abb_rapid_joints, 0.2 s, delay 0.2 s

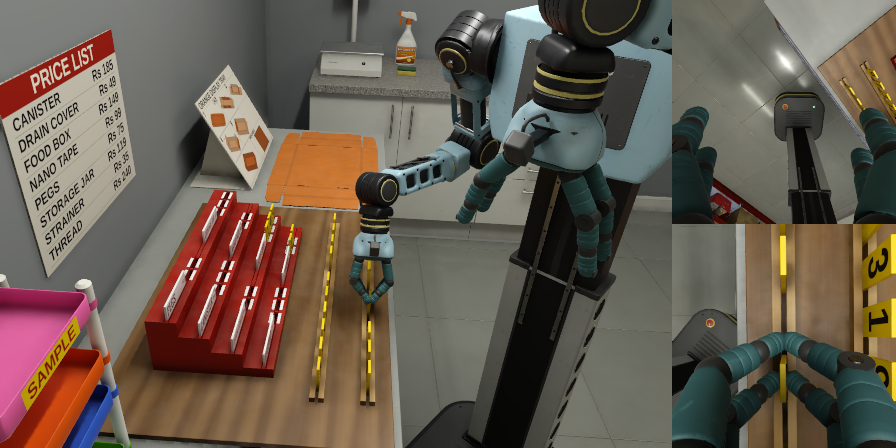R joints -33 1 9 123 23 -75 41, 316 -231 73, 30 25 -92, 64 -77 0, 0, tips 19 -5 130, 19 6 130, -19 7 131, -19 -9 131. L joints 118 24 -104 70 -66 97 -46, 539 135 491, 0 0 -100, 0 -100 0, 112, tips 19 66 131, 19 -66 131, -19 -66 131, -19 66 131. Torso joints 907. Base. Camera 1027 304 774, -64 -57 -51, -68 73 4
T_ROB_R: MoveAbsJ [-32.8,1.4,8.9,123.4,22.9,-75.3,41.3], vmax, fine, tool0;
T_ROB_R: g_MoveTo 0.0;
T_ROB_R: Set_thumb [18.6,-5.2,129.6];
T_ROB_R: Set_index [18.6,5.8,130.1];
T_ROB_R: Set_middle [-18.6,7.1,131.1];
T_ROB_R: Set_ring [-18.6,-8.7,130.8];
T_ROB_L: MoveAbsJ [118.2,24.4,-103.8,70.0,-65.5,97.4,-46.0], vmax, fine, tool0;
T_ROB_L: g_MoveTo 111.7;
T_ROB_L: Set_thumb [18.6,66.1,131.0];
T_ROB_L: Set_index [18.6,-66.1,131.0];
T_ROB_L: Set_middle [-18.6,-66.1,131.0];
T_ROB_L: Set_ring [-18.6,66.1,131.0];
Set_torso [906.6];
Set_base [0.0,0.0,0.0];

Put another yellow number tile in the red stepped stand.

T_ROB_R: MoveAbsJ [-33.0,1.8,9.8,127.1,23.5,-78.7,42.4], vmax, fine, tool0;
T_ROB_R: Set_thumb [18.6,-6.3,129.6];
T_ROB_R: Set_index [18.6,3.9,129.1];
T_ROB_R: Set_middle [-18.6,1.1,129.1];
T_ROB_R: Set_ring [-18.6,-3.8,128.8];
Set_base [-0.2,0.0,0.0];
